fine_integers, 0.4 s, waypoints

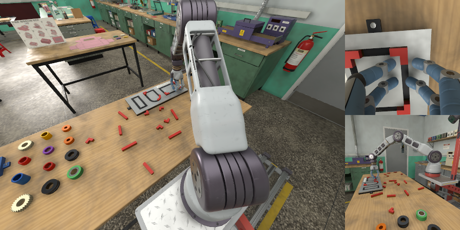R 878 -339 34, -1 -2 -100, -100 2 1, 25, tips 18 -18 146, 18 24 146, -18 13 146, -18 -15 146. Base. Head -36 47. Camera 270 143 574, 55 -40 -74, -59 -81 0
87800,-33944,3411,21825,-22330,93,2545,1850,-1786,14573,1842,2359,14619,-1842,1271,14621,-1842,-1543,14637,0,0,0,-6286,8259

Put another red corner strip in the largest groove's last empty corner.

86985,-34034,5815,21753,-22453,102,3896,1850,-2494,14674,1842,2917,14656,-1842,2536,14633,-1842,-2609,14651,2,9,-2,-6267,8261
